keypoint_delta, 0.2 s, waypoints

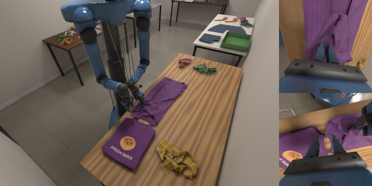R -108 867 752, 15 99 7, 54 -14 83, 44. L 6 962 889, 49 86 -17, 66 -49 -58, 14. Base. Camera 1798, -3 68 73, 100 4 0

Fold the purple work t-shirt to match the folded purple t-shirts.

R499500499502501502502500502 L500499499504497497493504507 B500500500
